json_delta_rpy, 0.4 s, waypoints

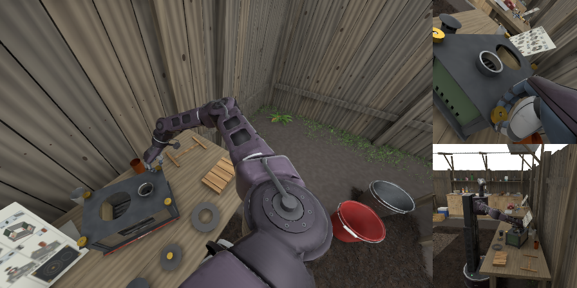R 537 -197 899, 0 0 -100, 20 98 0, 15, tips 8 26 104, 20 53 105, 8 53 104, -8 33 49, -18 33 44. Base. Head -52 46. Camera 102 -67 1434, 43 -55 -72, -79 -62 0

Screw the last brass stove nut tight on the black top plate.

{"arm": {"position": {"x": -0.4, "y": 0.5, "z": -0.1}, "rotation": {"roll": 0.1, "pitch": 0.0, "yaw": -9.4}, "grip": 0.00, "thumb": {"thumb_x": 11.1, "thumb_y": 27.2, "thumb_z": -12.2}, "index": {"index_x": -2.8, "index_y": -14.1, "index_z": -5.0}, "middle": {"middle_x": -3.3, "middle_y": -11.4, "middle_z": -5.3}, "ring": {"ring_x": -0.1, "ring_y": 0.9, "ring_z": -0.8}, "little": {"little_x": -0.2, "little_y": 1.8, "little_z": -1.6}}, "base": {"forward": -0.1, "left": 0.1, "turn_left": 0.0}}
